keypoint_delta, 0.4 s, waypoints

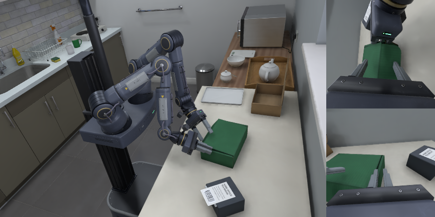R 103 810 824, 88 39 -27, -29 1 -96, 14. L 102 807 931, 41 57 -72, -55 78 30, 74. Base. Camera 899, -8 55 83, 99 14 0

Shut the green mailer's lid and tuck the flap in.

R499506501498508505496508497 L515474493488504505492520503 B500501500
